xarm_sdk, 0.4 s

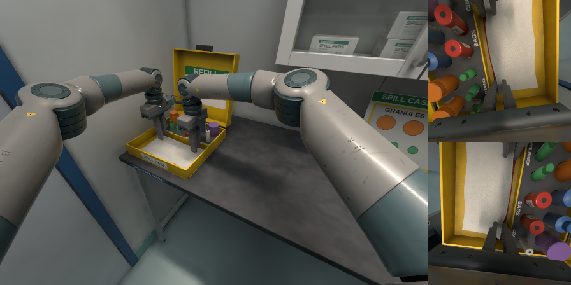R 715 54 32, 0 0 -100, 85 -52 0, 14. L 811 212 33, 0 0 -100, -85 52 0, 14. Base. Head -2 36. Camera 144 -2 478, 80 -3 -59, -4 -100 0
right.set_servo_cartesian([714.7, 54.3, 32.4, 179.9, -0.1, 58.4])
right.set_gripper_position(95)
left.set_servo_cartesian([811.2, 211.6, 32.8, -179.9, -0.1, -121.5])
left.set_gripper_position(94)
base.move(0.0, 0.0, 0.0)
head.move(-2.1, 36.0)

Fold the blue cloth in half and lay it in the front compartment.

right.set_servo_cartesian([721.8, 50.4, 50.0, 179.9, -0.2, 58.4])
left.set_servo_cartesian([818.6, 206.9, 50.4, -179.9, -0.1, -121.5])
base.move(-0.1, -0.1, 0.0)
